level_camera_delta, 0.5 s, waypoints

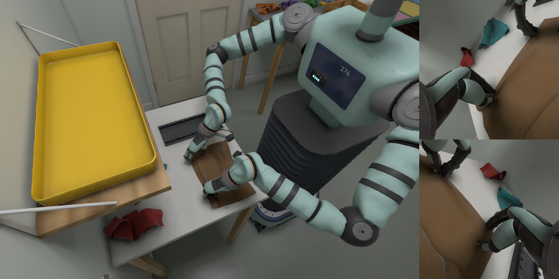R -29 694 428, 1 100 0, -83 1 -56, 34, tips 13 17 104, 17 63 105, 3 63 106. L 28 697 279, 0 100 0, 97 0 24, 0, tips 11 -33 104, 15 -43 105, 3 -41 103. Base. Camera 709, 2 80 59, 100 -3 0

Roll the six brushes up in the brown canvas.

R504497502500500501513t500493500i501506500m500506500 L500493500500501500501t504482492i502513494m500503499 B500500500
